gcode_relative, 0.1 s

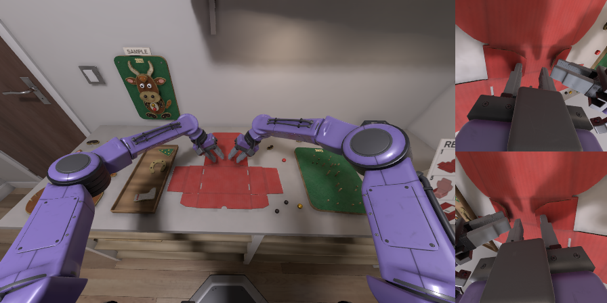R 613 -32 38, 1 51 -86, -2 -86 -51, 35. L 614 47 39, -1 -51 -86, -2 -86 51, 35. Base. Head 0 45. Camera 130 0 561, 71 0 -71, 0 -100 0

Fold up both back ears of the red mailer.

T2 G91 G1 X0.2 Y-0.7 Z-0.1
